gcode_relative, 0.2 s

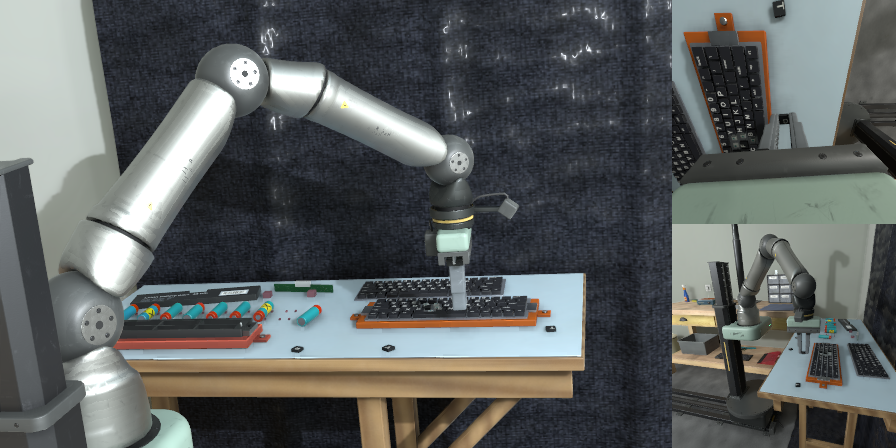R 471 -415 55, 0 0 -100, -100 -8 0, 14. Camera -1032 -644 548, 94 26 -23, 24 -96 -10

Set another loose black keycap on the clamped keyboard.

G91 G1 X11.8 Y7.9 Z1.3 A-0.1 B0.1 C-15.2 S11.2
